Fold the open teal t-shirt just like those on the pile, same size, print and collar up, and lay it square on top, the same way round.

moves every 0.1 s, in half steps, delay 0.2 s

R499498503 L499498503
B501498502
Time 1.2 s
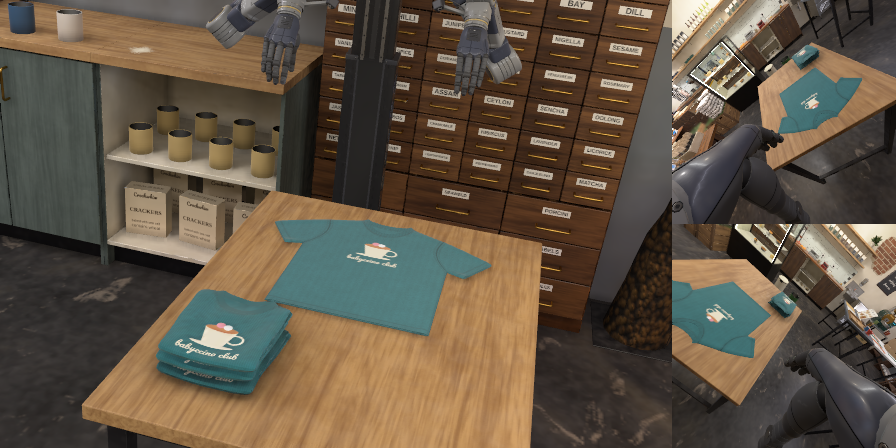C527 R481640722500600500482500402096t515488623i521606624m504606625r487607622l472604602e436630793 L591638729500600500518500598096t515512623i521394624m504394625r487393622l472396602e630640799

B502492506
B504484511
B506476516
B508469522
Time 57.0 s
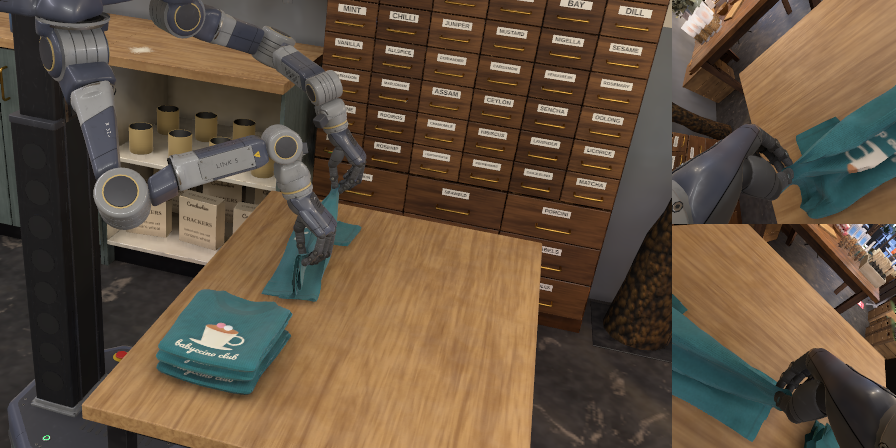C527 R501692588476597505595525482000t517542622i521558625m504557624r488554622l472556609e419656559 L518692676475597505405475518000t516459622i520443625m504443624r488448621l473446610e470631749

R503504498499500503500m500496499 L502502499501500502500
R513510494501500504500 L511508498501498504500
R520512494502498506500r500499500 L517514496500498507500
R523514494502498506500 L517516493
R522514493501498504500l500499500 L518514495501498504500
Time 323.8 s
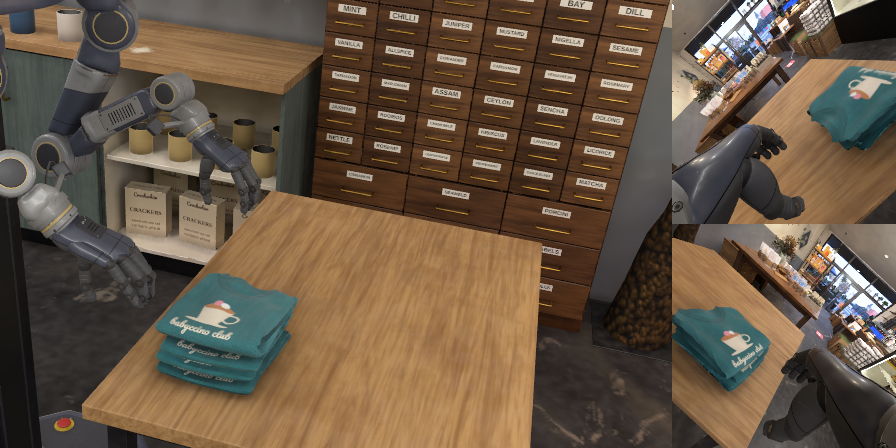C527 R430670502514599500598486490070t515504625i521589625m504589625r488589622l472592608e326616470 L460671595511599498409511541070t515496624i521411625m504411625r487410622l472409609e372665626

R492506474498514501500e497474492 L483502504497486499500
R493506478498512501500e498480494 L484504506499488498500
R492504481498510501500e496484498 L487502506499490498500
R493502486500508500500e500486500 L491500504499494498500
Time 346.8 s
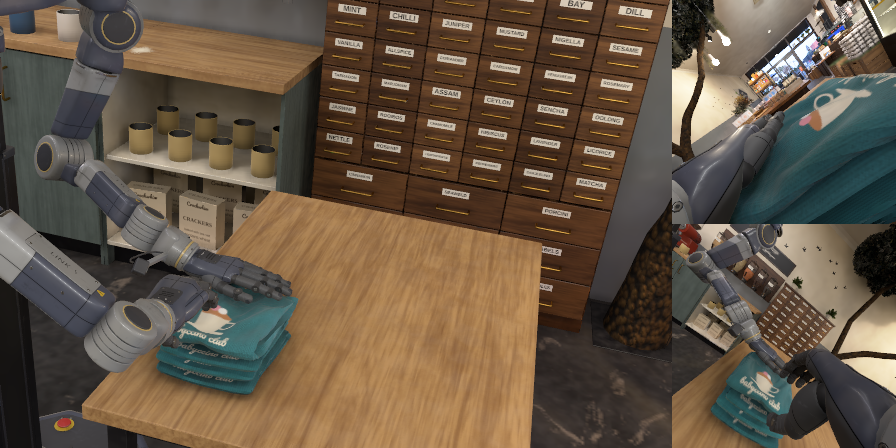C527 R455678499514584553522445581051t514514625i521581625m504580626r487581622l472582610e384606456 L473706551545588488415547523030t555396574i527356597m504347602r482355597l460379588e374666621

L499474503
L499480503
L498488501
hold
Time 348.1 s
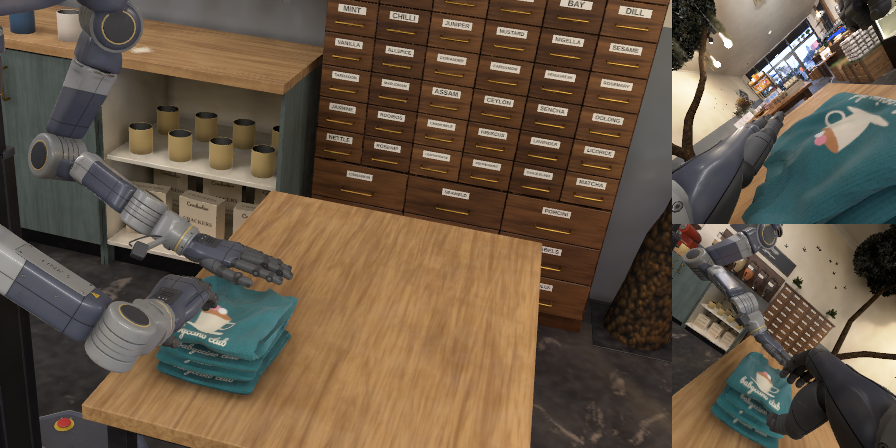C527 R455678499514584553522445581051t514514625i521581625m504580626r487581622l472582610e379615457 L473698551545588488415547523030t555396574i527356597m504347601r482355597l460379588e371665620

Re487552521
Re489552524
Re493550526
Re497548528
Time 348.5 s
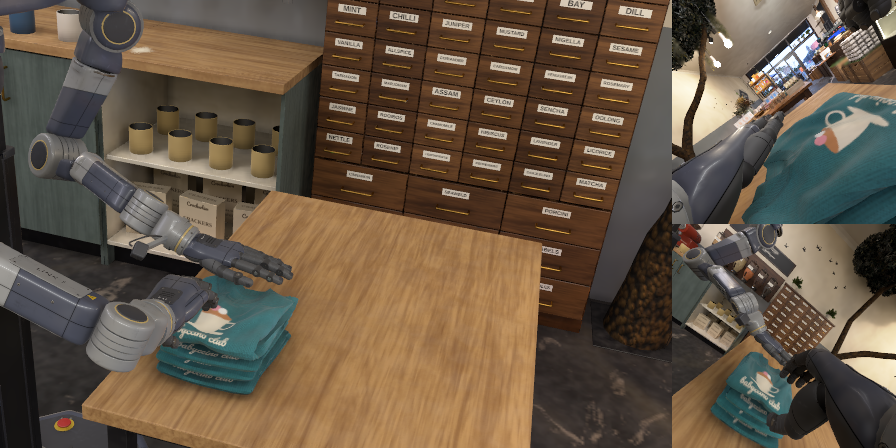C527 R455678499514584553522445581051t514514625i521581625m504580626r487581622l472582610e374627461 L473698551545588488415547523030t555396574i527356597m504347601r482355597l460379588e372665620

Re501548531
Re504546531 Ll500498497
Re508544533
R499498503e510542537
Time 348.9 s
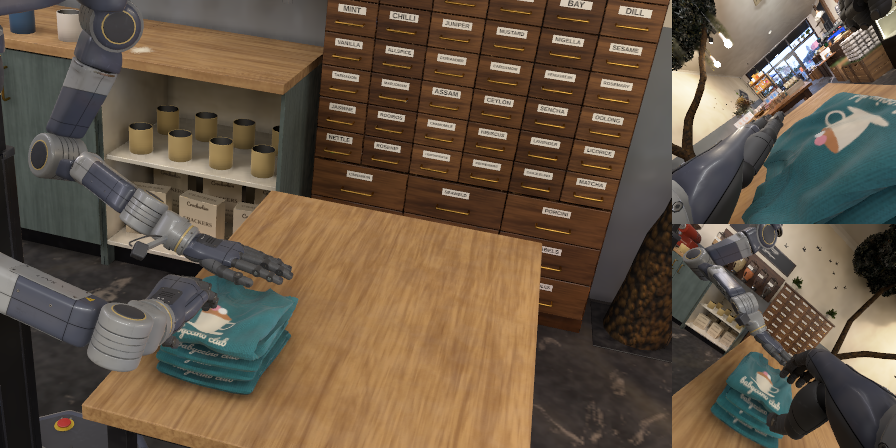C527 R455678499514584553522445581051t514514625i521581625m504580626r487581622l472582610e373638467 L473698551545588488415547523030t555396574i527356597m504347601r482355597l460379588e372665620

Re513538537
Re514536536
Re517532537
Re519528536 L499498503
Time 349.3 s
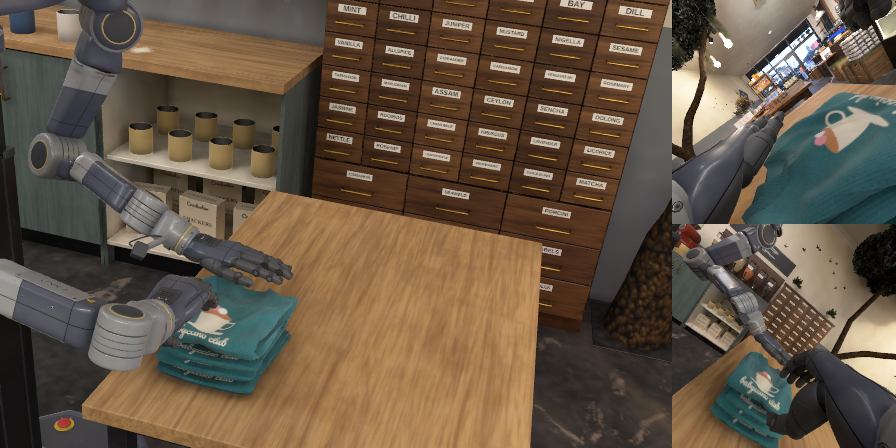C527 R455678499514584553522445581051t514514625i521581625m504580626r487581622l472582610e375648475 L473698551545588488415547523030t555396574i527356597m504347601r482355597l461379588e372665620

Re520526534
Re523524535
Re523520535
Re524518532
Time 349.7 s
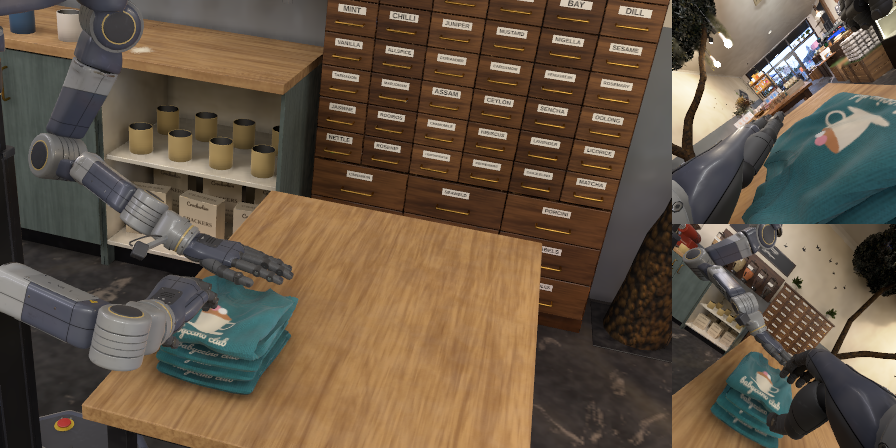C527 R455678499514584553522445581051t514514625i521581625m504580626r487581622l472582610e379655483 L473698551545588488415547523030t555396574i527356597m504347601r482355597l461379588e372665620

Re525514531
R498498501t501499500m500501500r500501500l500501500e525512531
R496498501498502501500t501491500i500509500m500509500r500509500l501507500e512508521 L498498501
R493494500498508501500m500509500e494506509 L496498498
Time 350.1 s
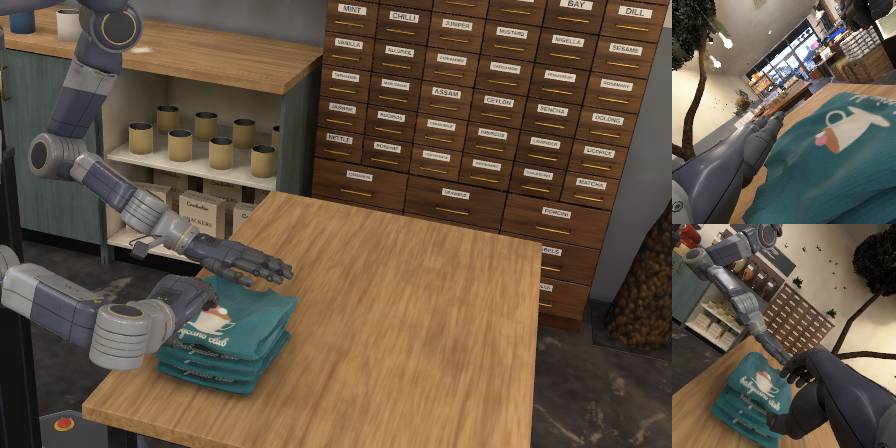C527 R455678499514584553522445581051t514514625i521581625m504580626r487581622l472582610e384659491 L473698551545588488415547523030t555396574i527356597m504347601r482355597l461379588e372665620

R491490497497510502500e482506502 L496498493
R489490495497512502500l500503499e481506501 L496498493
R489488498497512502500e481506503 L496496491
R489488498498514504500e479506504 L496496491
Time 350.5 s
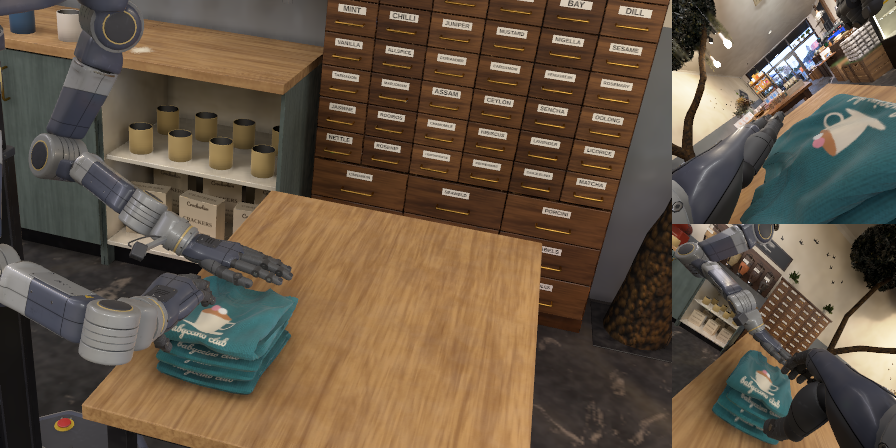C527 R454677498516585551527447580068t515505625i521589625m504589626r487589622l473589609e383661494 L473698550545588488415547523030t555396574i527356597m504347601r482355597l461379588e372665619

R488490496498516504500e479506509 L495498489
R485488496497516502500 L494498487
R483488497495516503500 L493498486
R485488496496516505500 L494498484
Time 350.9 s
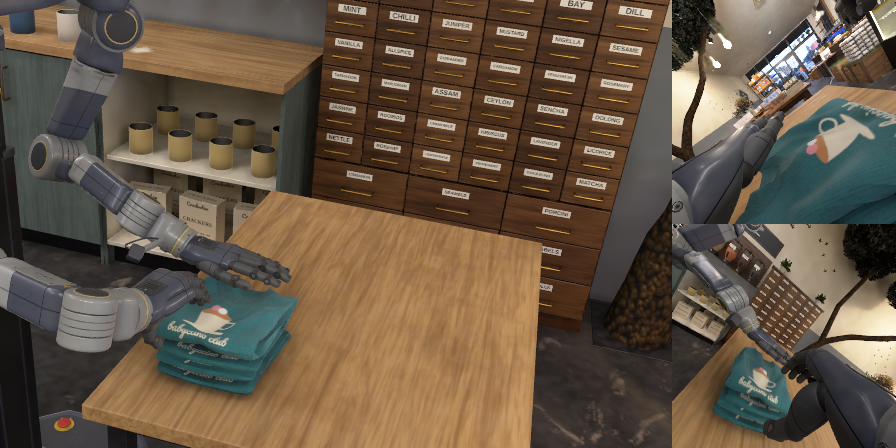C527 R451675497519586547538449578069t515505625i521589625m504589626r487589622l472591608e378662496 L472698547545588488415547523030t555396574i527356597m504347601r482355597l461379588e372665618

R484488494496518505500 L494498484
R482488495496520505500 L493498483
R482488498496520505500 L492498481
R481488496496520505500 L492498481
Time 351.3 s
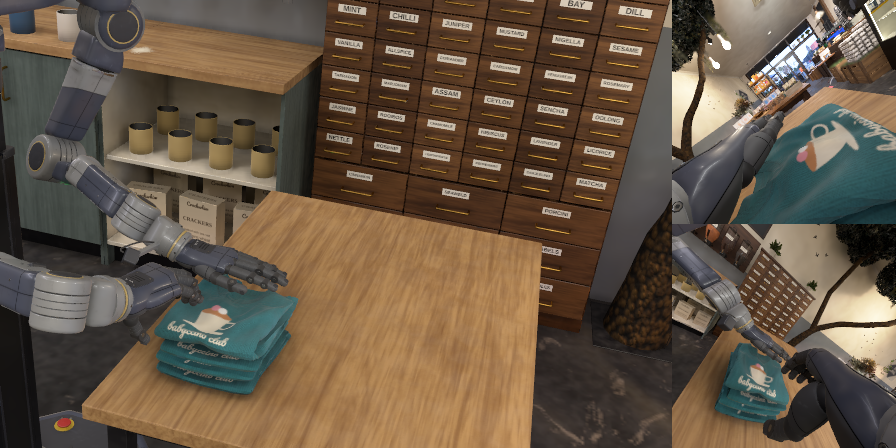C527 R448672495522588541550453573069t515505625i521589625m504589626r487589622l472591608e375664500 L471698543545588488415547523030t555396574i527356597m504347601r482355597l461379587e372664615

R481490496496520505500 L492500481
R479492497496520505500 L492498481
R480492499496522505500 L491500479
R480492499494522506500 L490502478
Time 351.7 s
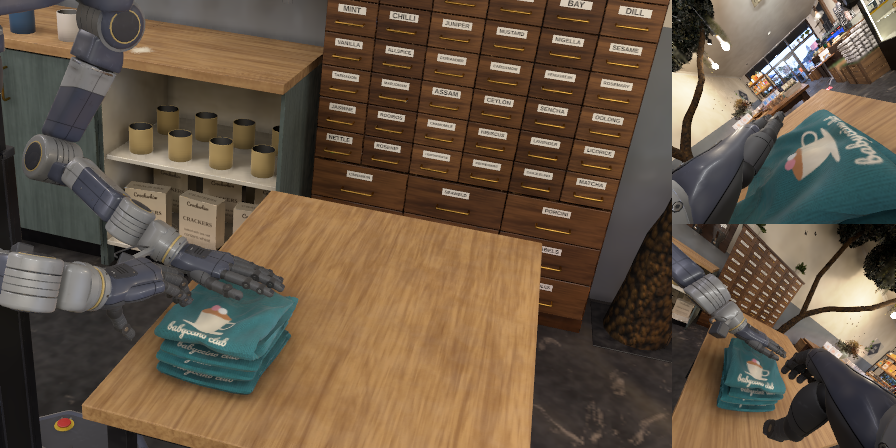C527 R444670493525590535562458565069t515505625i521589625m504589626r487589622l472591608e371667505 L470697538545588488415547523030t555396574i527356597m504347601r482355597l461379587e372663611

R479492497494522506500 L490504478
R477492498496522505500 L489506476499500498500
R477492498496520505500 L490508478
R478492500494520506500 L491508479
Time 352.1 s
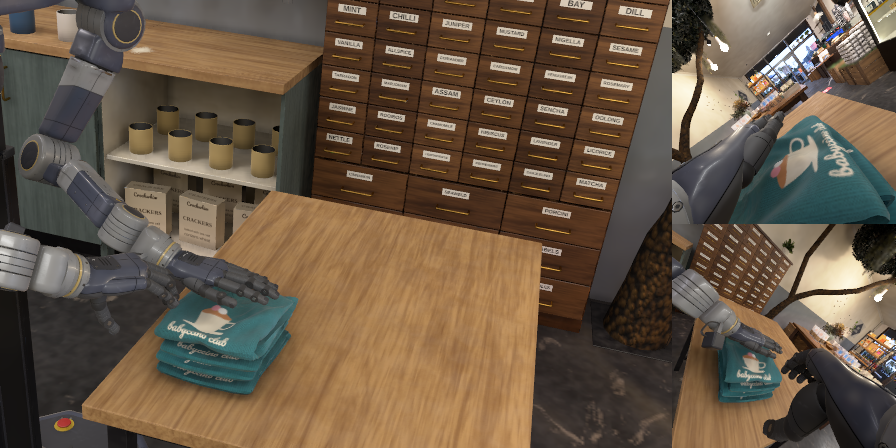C527 R440669492526593527575463555069t515505625i521589625m504589626r487589622l472591608e369668512 L468698533545588488415547523030t555396574i527356597m504347601r482355597l461378587e372662607

R478494500494520506500 L491508482500500500500
R478494500496520505500 L493510486l499498497
R478494500496520505500 L494510487
R478494500496520505500 L494510492
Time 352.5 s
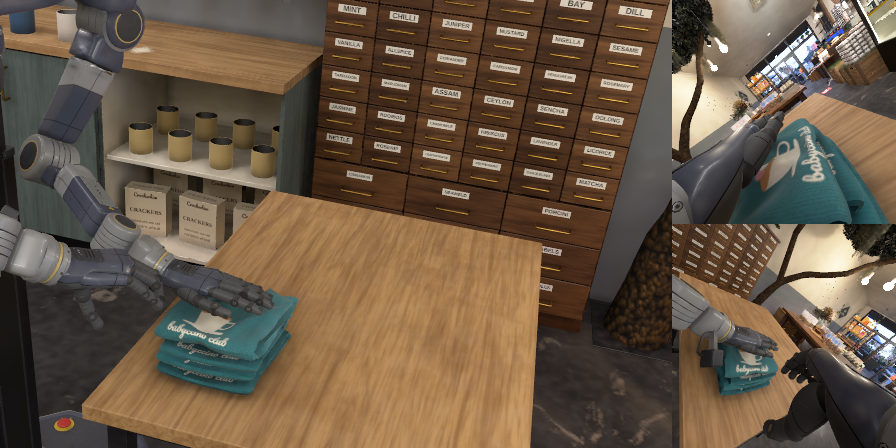C527 R435668491526595519584468543069t515505625i521589625m504589626r487589622l472591608e367670519 L466700528546588488415547523030t555396574i527356597m504347601r482355597l461378587e372661603

R479494502496520505500 L496512493
R479496502496518505500 L498514497
R479496502496516505500 L498514497
R481496503496516505500 L496514498
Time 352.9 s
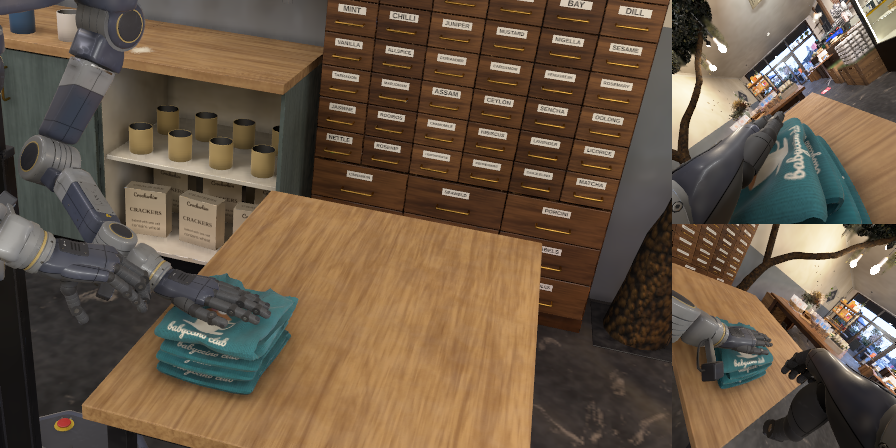C527 R431667490525596513591472530069t515505625i521589625m504589626r487589622l472591608e367670525 L465703526546588488415547523030t555396574i527356597m504347601r482355597l460379587e373660602

R482496502498516504500 L497514499
R482496502498514504500 L499514498
R484498501496514505500 L500514500
R485498503498512504500 L498512501
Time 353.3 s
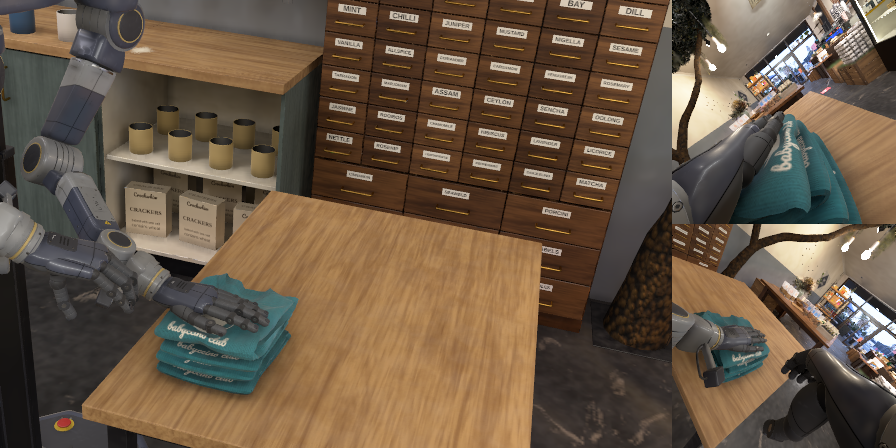C527 R427666490523597507595476519069t515505625i521589625m504589626r487589622l472591608e367670531 L465707525546588488415547523030t555396574i527356597m504347601r482355597l460379587e375661601

R486498504497510502500 L498510501
R488498503497510502500 L498508501
R492498503 L499504503
R496500501500502500500
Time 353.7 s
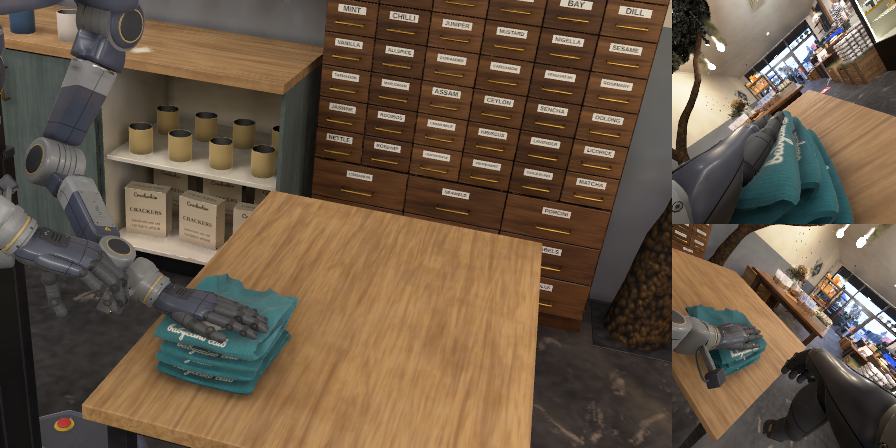C527 R423666490521598503597478511069t515505625i521589625m504589626r487589622l472591608e367670536 L465710524546588488415547523030t555396574i527356597m504347601r482355597l460378587e376661601

R498500501 Lt501500500
hold
hold
hold
hold
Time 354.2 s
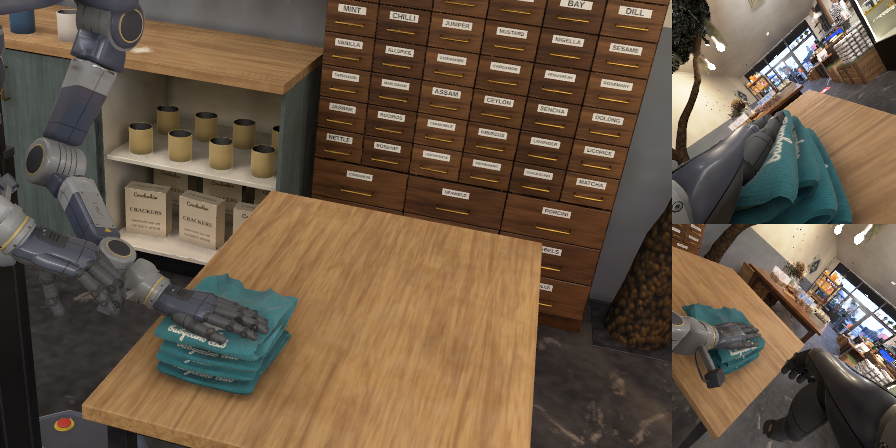C527 R423666489521598503597479509069t515505625i521589625m504589626r487589622l472591608e367670537 L465710524546588488415547523030t556396575i527356597m504347601r482355597l460378587e376661601

L498498504
hold
Lt499499500
L498498501t499500500
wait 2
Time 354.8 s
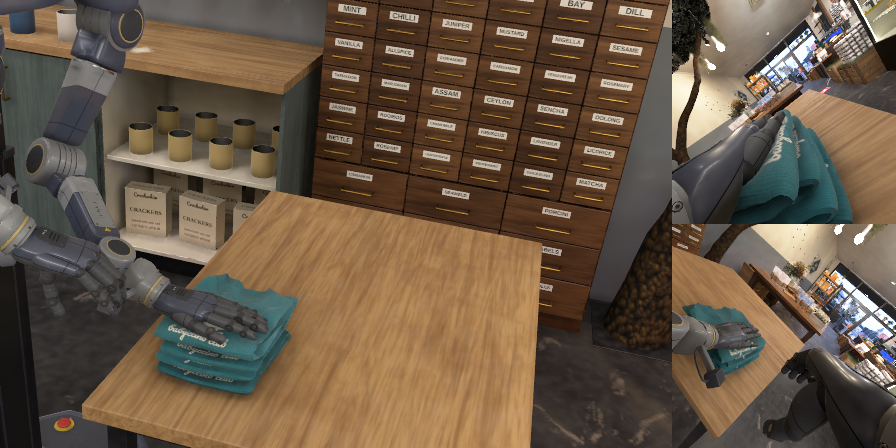C527 R423666490521598503597479509069t515505625i521589625m504589626r487589622l472591608e367670537 L465710524546588488415547523030t556396575i527356597m504347601r482355597l460378587e376661601

hold
L499500503t499499500
hold
L499502503t502500500
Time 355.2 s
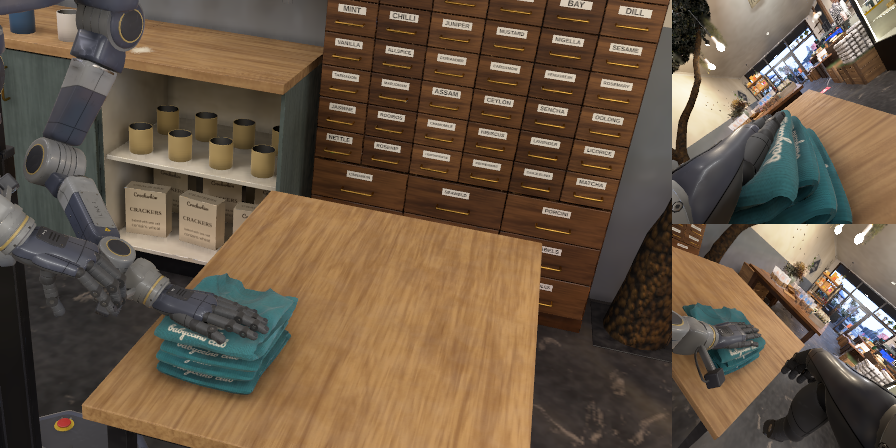C527 R423666490521598503597479509069t515505625i521589625m504589626r487589622l472591608e367670537 L465710524546588488415547523030t555396575i527356597m504347601r482355597l460378587e376661601

Lt501500500
Lt501500500
L497502502
Lt501500500
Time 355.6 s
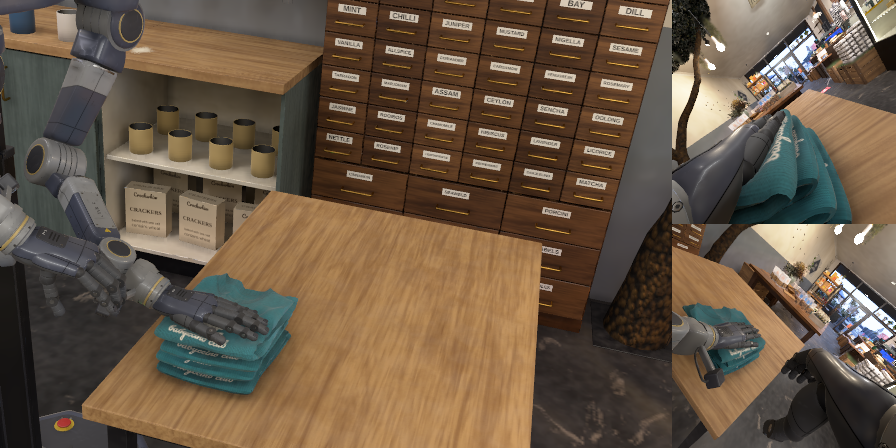C527 R423666490521598503597479509069t515505625i521589625m504589626r487589622l472591608e367670537 L465710524546588488415547523030t557396574i527356597m504347601r482355597l460378587e376661601

Lt499500500
L499500503
L499502503t498500500
hold
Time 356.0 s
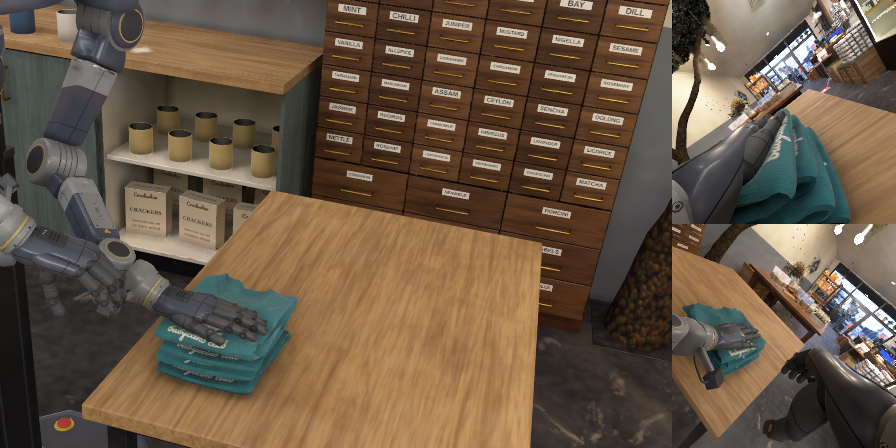C527 R423666490521598503597479509069t515505625i521589625m504589626r487589622l472591608e367670537 L465711524546588488415547523030t557396574i527356597m504347601r482355597l460378586e376661601

L498502501
hold
Lt500499500l500499499
L499500503l500499498
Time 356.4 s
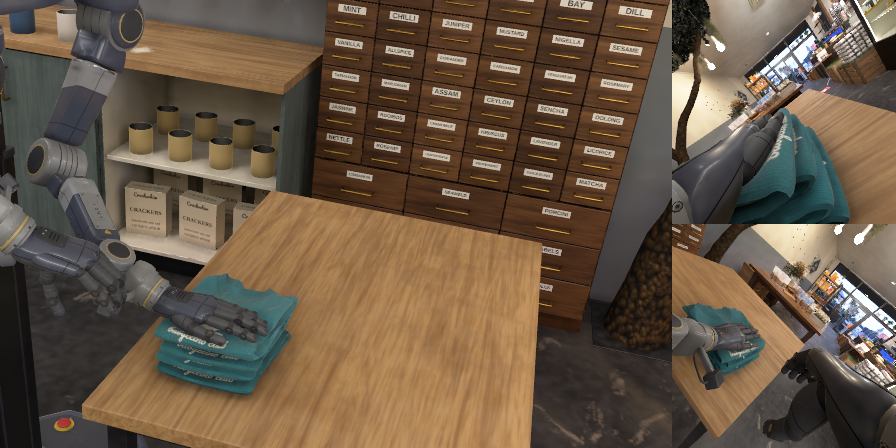C527 R423666490521598503597479509069t515505625i521589625m504589626r487589622l472591608e367670537 L465711524546588488415547523030t554396574i527356597m504347601r482355597l460378586e377661601

Lt501500500l500498497
hold
hold
hold
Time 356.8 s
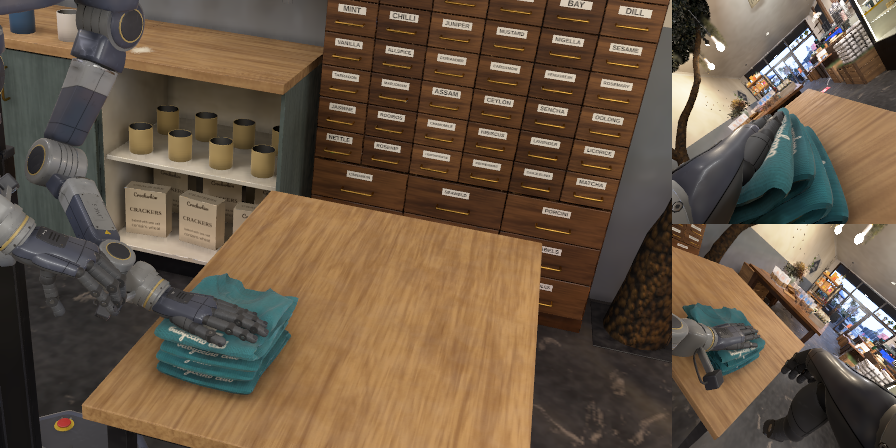C527 R423666490521598503597479509069t515505625i521589625m504589626r487589622l472591608e367670537 L465711524546588488415547523029t555396574i527356597m504346601r482355597l460378586e377661601

Ll499498496e512508507
Ll499498496e519512514
Ll499498495
L499498503l500498496e509506506
L498492501l500499497
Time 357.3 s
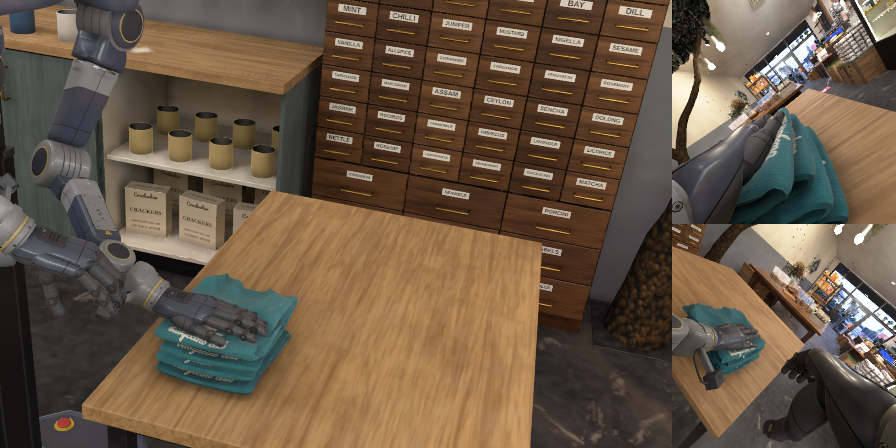C527 R423666490521598503597479509069t515505625i521589625m504589626r487589622l472591608e367670537 L465711524546588488415547523029t555396574i527356597m504346601r482355597l460377586e379663603

L499488503l500499498
L498484501l500499499
L498478501
L498472501
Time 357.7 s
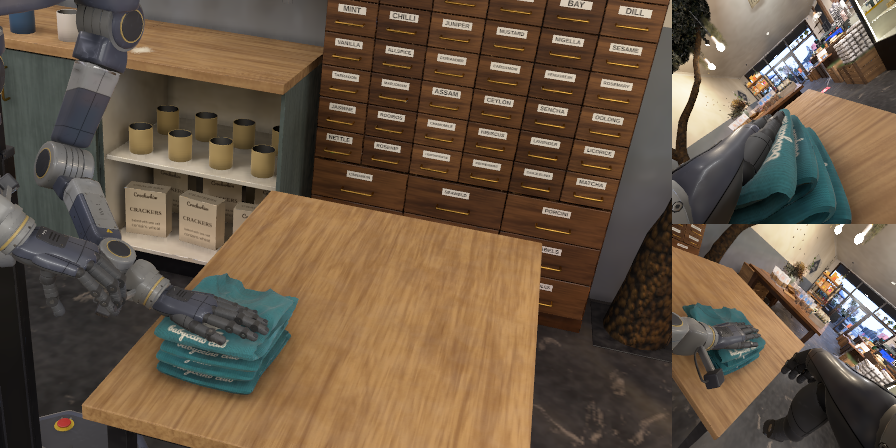C527 R423666490521598503597479509069t515505625i521589625m504589626r487589622l472591608e367670537 L465710524546588488415547523030t556396574i527356597m504346601r482355597l460378586e379663604

L497466502l499499498
L499458503
L499454503
L499452506l500499499
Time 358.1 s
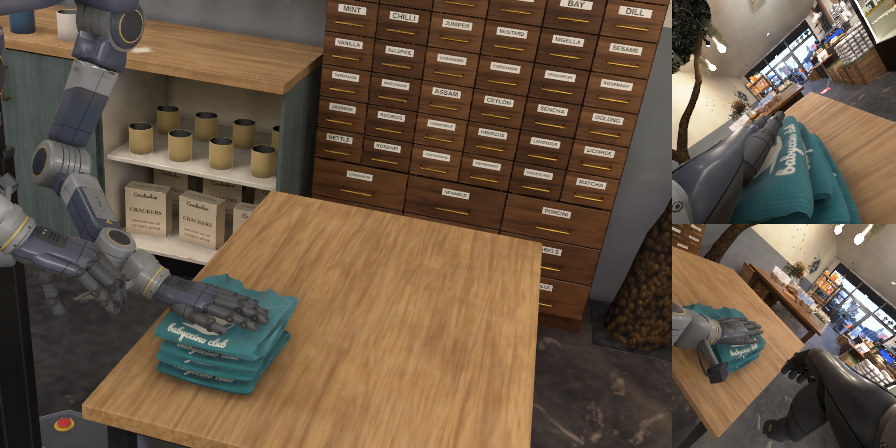C527 R423666490521598503597479509069t515505625i521589625m504589626r487589622l472591608e367670537 L465704524546588488415547523030t556396574i527356597m504346601r482355597l460377585e378663604

L497454514501500502500l500498498
L495458525501500504500l500499498
L495458532501500504500l500498498
L497458538502500506500e492504517
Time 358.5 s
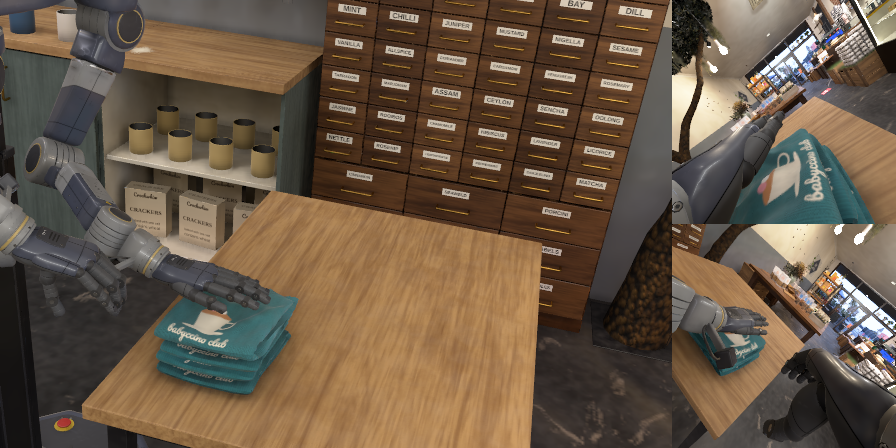C527 R423666489521598503597479509069t515505625i521589625m504589626r487589622l472591608e367670537 L465694526545589488414547523030t556396574i527356597m504346601r482355597l460377585e374662603

L495460539503500508500l500499498e495504518
L493464543503500508500l500499498
L493470550502498506500
L492474556502498506500l499498498
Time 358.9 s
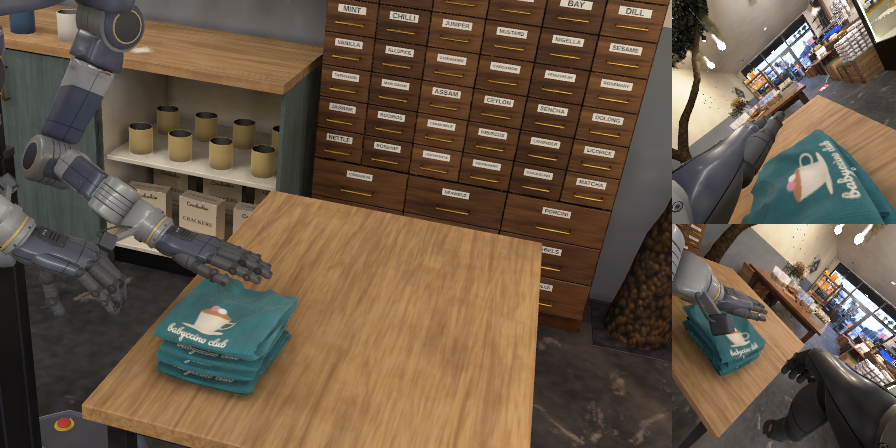C527 R423666490521598503597479509069t515505625i521589625m504589626r487589622l472591608e367670537 L464685533541591489412542524030t556396574i527356597m504346601r482355597l460377585e372662607

L491474559503500508500
L489476563504500509500
L488478568504500509500
L489480570503500508500
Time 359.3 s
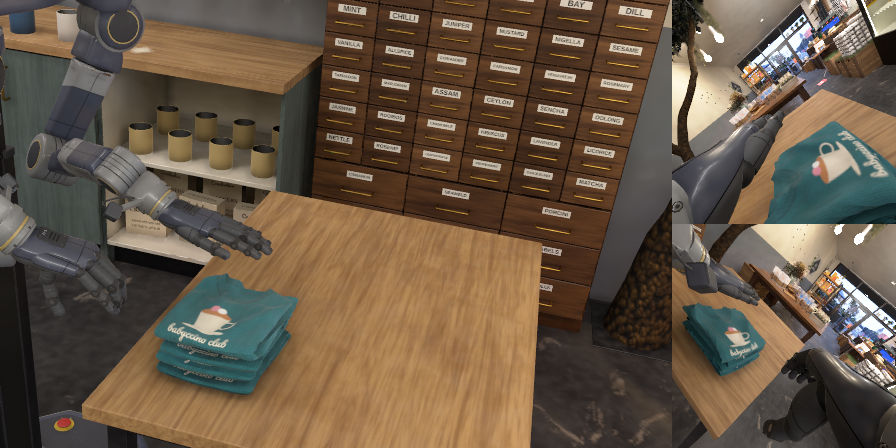C527 R423666490521598503597479509069t515505625i521589625m504589626r487589622l472591608e367670537 L462679545536593490410537524030t556396574i527356597m504346601r482355597l460377585e372664615

L489482570503500508500
L489484570504500509500
L489488570504498509500
L491492569503498508500
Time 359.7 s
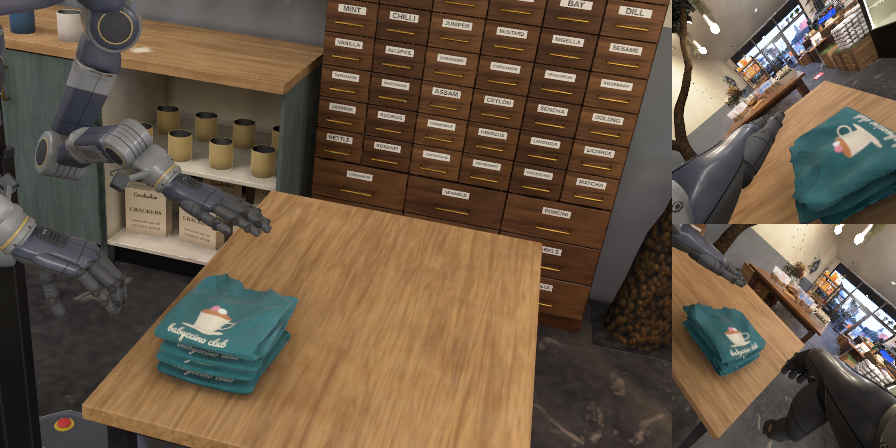C527 R423666490521598503597479509069t515505625i521589625m504589626r487589622l472591608e367670537 L459675560530595492408531525030t556396574i527356597m504346601r482355597l460376584e372666625

L491494566503500508500
L492494563503500508500
L495496561503500508500
L496496558503500508500
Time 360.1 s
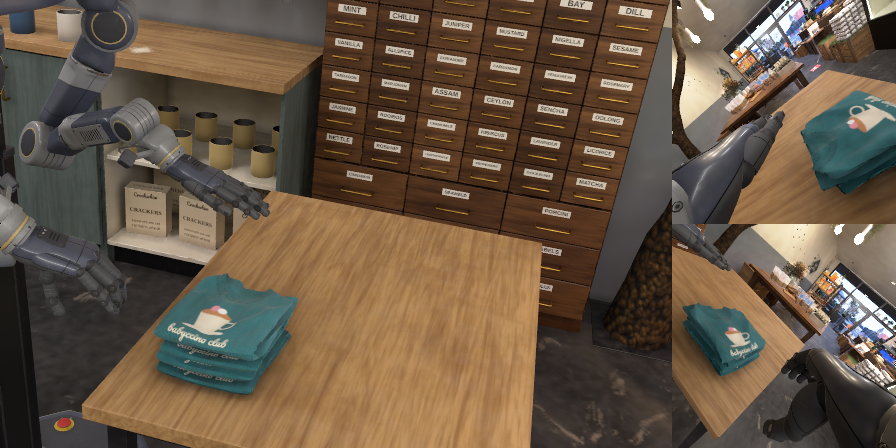C527 R423666490521598503597479509069t515505625i521589625m504589626r487589622l472591608e367670537 L457673575523597494406524525030t556396574i527356597m504346601r482355597l460376584e363662628

L494496557503500508500
L495498554502500506500
L497498550502498506500
L497498543
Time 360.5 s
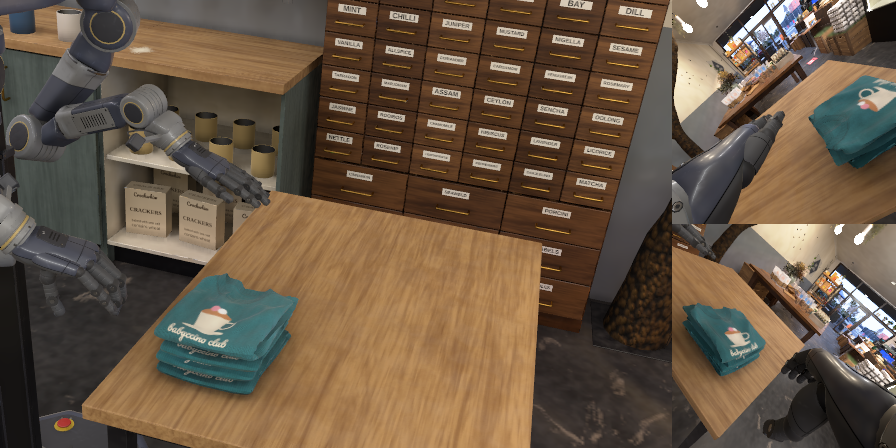C527 R423666490521598502597479509069t515505625i521589625m504589626r487589622l472591608e367670537 L455672588517598495405518526030t556396574i527356597m504346601r482355597l460376584e358659628

L498500526501500502500
hold
hold
hold
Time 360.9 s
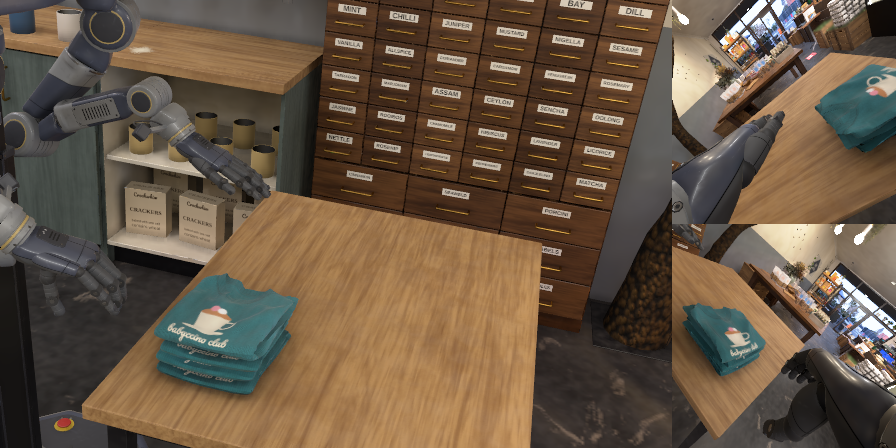C527 R423666490521598502597479509069t515505625i521589625m504589626r487589622l472591608e367670537 L455672596514599496404515525030t556396574i527356597m504346601r482355597l460376584e355657627

hold
hold
L500500500
L500502500
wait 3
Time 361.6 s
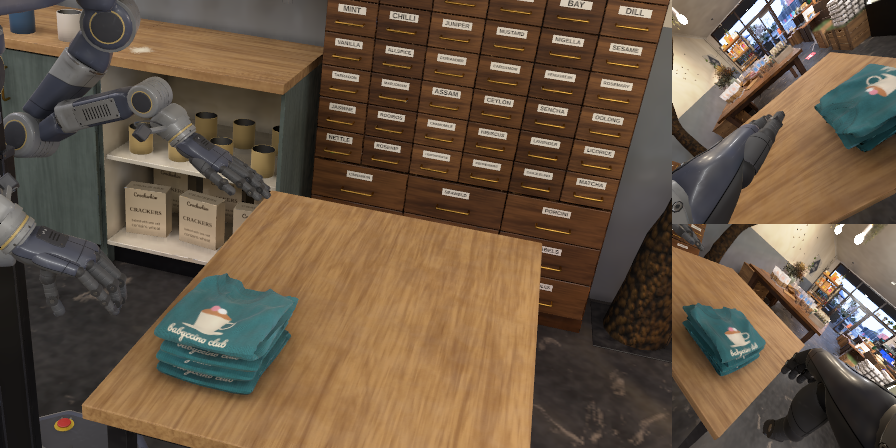C527 R423666490521598502597479509069t515505625i521589625m504589626r487589622l472591608e367670537 L455672596514599496404515525030t556396574i527356597m504346601r482355597l460376584e355657627

Lt504503501i499502502m500501501
Lt520522513i497511511m500508508r501503503l501501501
Lt520551532i496520518m500522517r502510510l503504505
Lt496577544i496527520m500531519r504524518l505507508
Lt451589537i497526516m500536515r504530519l508512512
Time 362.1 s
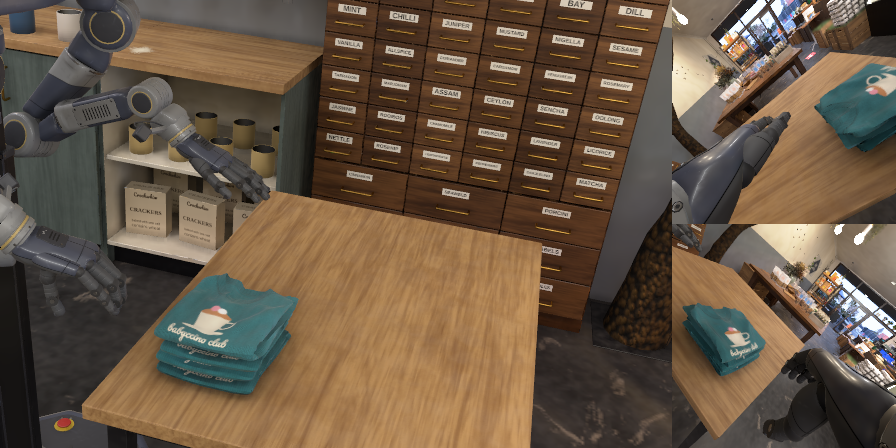C527 R423666490521598502597479509069t515505625i521589625m504589626r487589622l472591608e367670537 L455672596514599496404515525035t569408582i525363604m504352607r483357600l460377585e355657627

Lt446563520r503525513l508512511
Lt458536502i499509504m500513502r502515506l506509507
Lt482516496l503505504
Lt491508498m500502500l502504503
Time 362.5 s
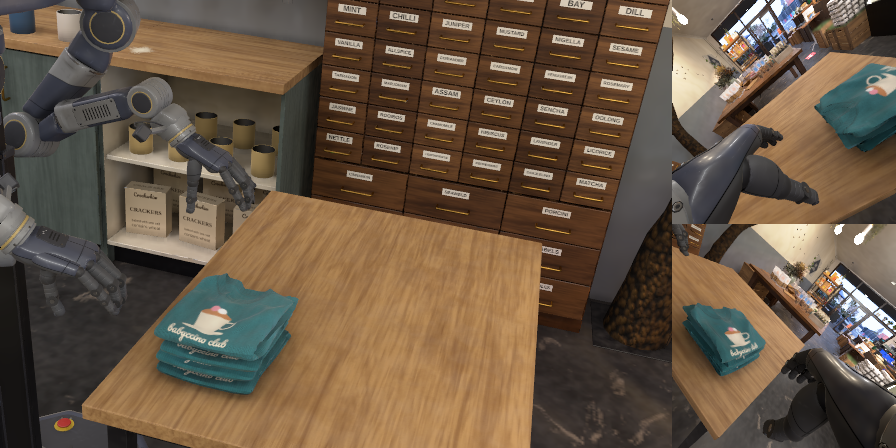C527 R423666490521598502597479509069t515505625i521589625m504589626r487589622l472591608e367670537 L455672596514599496404515525095t528501626i522392623m504391625r487389621l469390598e355657627

Lr500501500
hold
Lt500501500
hold
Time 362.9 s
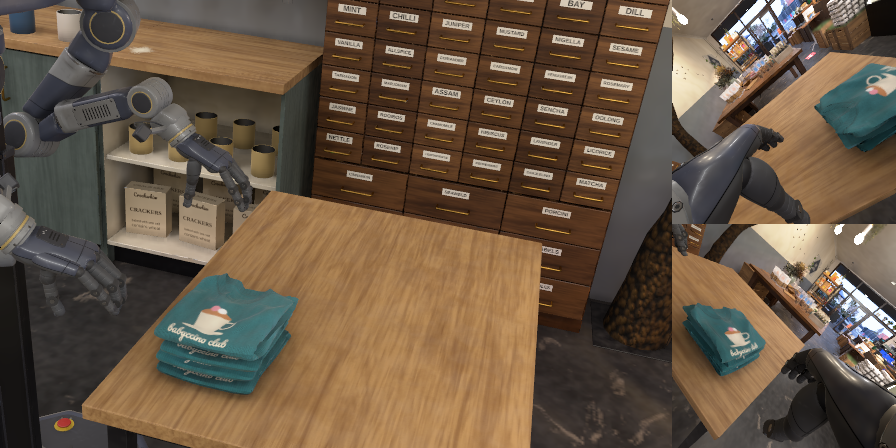C527 R423666490521598502597479509069t515505625i521589625m504589626r487589622l472591608e367670537 L455672596514599496404515525096t515511623i521394624m504394625r488393622l472395602e355657627

hold
hold
hold
hold
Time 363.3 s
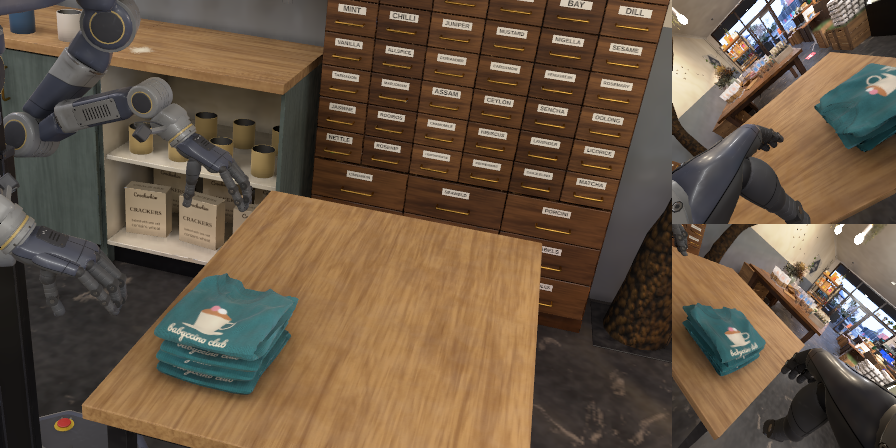C527 R423666490521598502597479509069t515505625i521589625m504589626r487589622l472591608e367670537 L455672596514599496404515525096t515512623i521394624m504394625r488394622l472395602e355657627

hold
hold
hold
hold
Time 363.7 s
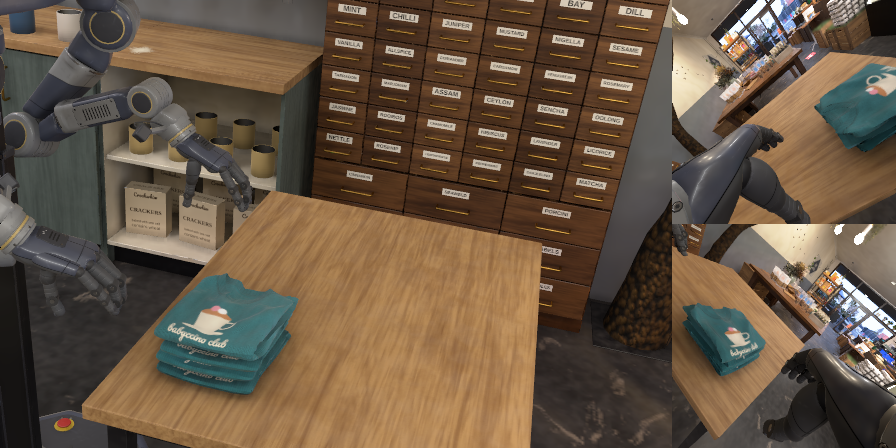C527 R423666490521598502597479509069t515505625i521589625m504589626r487589622l472591608e367670537 L455672596514599496404515525096t515512623i521394624m504394625r488394622l472395602e355657627

done
